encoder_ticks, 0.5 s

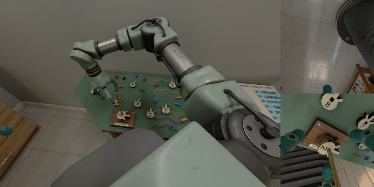R joints 96 20 -107 87 -109 110 -26, 478 -122 129, -25 -16 -95, -55 -79 28, 75, tips 0 -46 147, 40 23 147, -39 22 147. L joints 125 54 -94 126 -101 120 -58, 347 241 340, 0 0 -100, 0 -100 0, 142, tips 0 82 147, 71 -41 147, -71 -41 147. Torso joints 327. Base. Head -34 50. Camera 89 -42 597, 53 -36 -77, -56 -83 0
3145,2281,830,3040,803,3297,1757,75,0,-46,147,40,23,147,-39,22,147,3467,2663,979,3479,903,3419,1388,142,0,82,147,71,-41,147,-71,-41,147,327,0,0,2048,1658,2620

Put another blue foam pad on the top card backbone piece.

3182,2309,780,2909,821,3256,1346,76,0,-45,147,40,23,147,-39,22,147,3467,2663,979,3479,903,3419,1388,142,0,82,147,71,-41,147,-71,-41,147,327,0,0,2048,1658,2620
